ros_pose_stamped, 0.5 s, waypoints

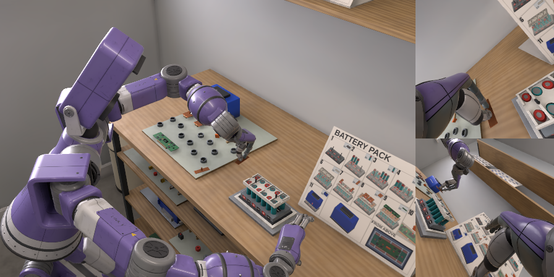R 657 -246 151, 56 48 -68, 21 71 68, 96, tips 15 -12 123, 21 106 124, 4 106 125, -13 107 122. L 558 178 133, -10 14 -99, -78 -63 -1, 0, tips 15 -36 124, 16 -55 125, 6 -43 72, -10 -40 64. Base. Camera 367 -1087 1105, 4 82 -57, 100 -8 -3
right_pose: {position: {x: 0.6566, y: -0.2460, z: 0.1510}, orientation: {x: 0.205, y: 0.892, z: 0.324, w: 0.240}}
right_gripper: {position: 0.0960}
right_thumb: {thumb_x: 0.0150, thumb_y: -0.0121, thumb_z: 0.1231}
right_index: {index_x: 0.0211, index_y: 0.1057, index_z: 0.1242}
right_middle: {middle_x: 0.0040, middle_y: 0.1064, middle_z: 0.1253}
right_ring: {ring_x: -0.0125, ring_y: 0.1068, ring_z: 0.1216}
left_pose: {position: {x: 0.5584, y: 0.1779, z: 0.1328}, orientation: {x: -0.900, y: 0.428, z: 0.076, w: 0.041}}
left_gripper: {position: 0.0000}
left_thumb: {thumb_x: 0.0149, thumb_y: -0.0363, thumb_z: 0.1241}
left_index: {index_x: 0.0162, index_y: -0.0549, index_z: 0.1254}
left_middle: {middle_x: 0.0063, middle_y: -0.0433, middle_z: 0.0720}
left_ring: {ring_x: -0.0099, ring_y: -0.0402, ring_z: 0.0637}
base: {forward: 0.0000, left: 0.0000, turn_left: 0.000}

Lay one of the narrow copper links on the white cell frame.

right_pose: {position: {x: 0.6567, y: -0.2460, z: 0.1512}, orientation: {x: 0.205, y: 0.892, z: 0.324, w: 0.240}}
right_thumb: {thumb_x: 0.0149, thumb_y: -0.0120, thumb_z: 0.1231}
right_index: {index_x: 0.0211, index_y: 0.1056, index_z: 0.1243}
right_middle: {middle_x: 0.0039, middle_y: 0.1063, middle_z: 0.1253}
right_ring: {ring_x: -0.0126, ring_y: 0.1067, ring_z: 0.1216}
left_pose: {position: {x: 0.5854, y: 0.0977, z: 0.1285}, orientation: {x: -0.867, y: 0.485, z: 0.103, w: 0.054}}
left_gripper: {position: 0.0003}
left_thumb: {thumb_x: 0.0151, thumb_y: -0.0375, thumb_z: 0.1234}
left_index: {index_x: 0.0163, index_y: -0.0534, index_z: 0.1248}
left_middle: {middle_x: 0.0063, middle_y: -0.0433, middle_z: 0.0718}
left_ring: {ring_x: -0.0099, ring_y: -0.0402, ring_z: 0.0636}
base: {forward: -0.0001, left: 0.0001, turn_left: 0.000}
